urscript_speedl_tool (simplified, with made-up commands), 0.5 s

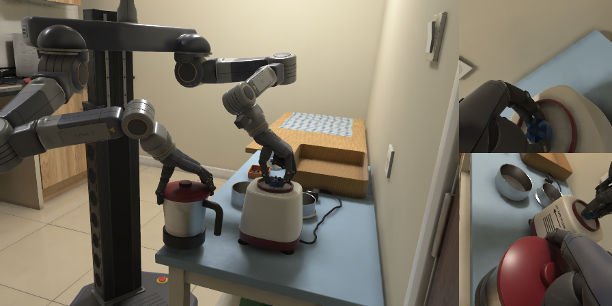R -100 374 847, 0 100 0, 82 0 58, 96, tips 15 -10 122, 21 120 114, 4 117 118, -12 116 116, -28 113 96. L 140 348 920, 0 100 1, -98 0 22, 22, tips 16 -29 124, 24 -65 125, 6 -66 124, -10 -43 56, -22 -41 51. Base. Camera 516, 1 29 96, 100 -5 0

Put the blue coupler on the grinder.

right: speedl(in_tool([0.000, 0.000, 0.000, 0.00, 0.00, 0.00]), a=5)
right: rq_move(0)
right: set_thumb([0.000, 0.000, 0.000])
right: set_index([0.000, 0.000, 0.000])
right: set_middle([0.000, 0.000, 0.000])
right: set_ring([0.000, 0.000, 0.000])
right: set_little([0.000, 0.000, 0.000])
left: speedl(in_tool([0.001, 0.000, 0.001, 0.00, 0.01, 1.11]), a=5)
left: rq_move(238)
left: set_thumb([-0.004, 0.010, 0.007])
left: set_index([0.002, -0.007, 0.004])
left: set_middle([0.000, -0.005, 0.004])
left: set_ring([0.000, 0.000, 0.000])
left: set_little([0.000, 0.000, 0.000])
set_base([0.000, 0.000, 0.000])
